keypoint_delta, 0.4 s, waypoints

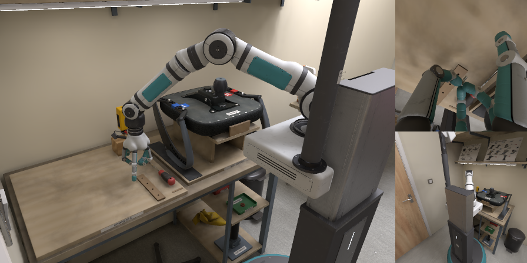R -229 707 1051, 0 100 0, 95 0 32, 5, tips 0 -11 132, 96 -31 142, 6 9 133, -6 9 132, -96 -31 142. Base. Camera 791, 1 46 89, 100 -2 0

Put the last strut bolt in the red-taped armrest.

R509460485512500494490500508t500503497i498501501m498498498r501499499l501500501
